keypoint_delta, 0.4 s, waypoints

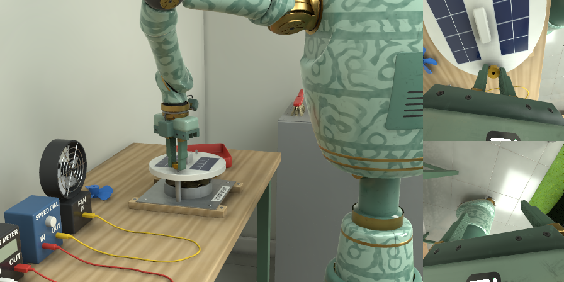R 601 554 1761, 0 100 0, 97 0 25, 110. L -90 423 1329, 0 100 0, 75 0 -66, 23. Base. Camera 545, 0 27 96, 100 1 0

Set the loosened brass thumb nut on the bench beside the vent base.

R500500500 L495485495480500513520500487 B500500500
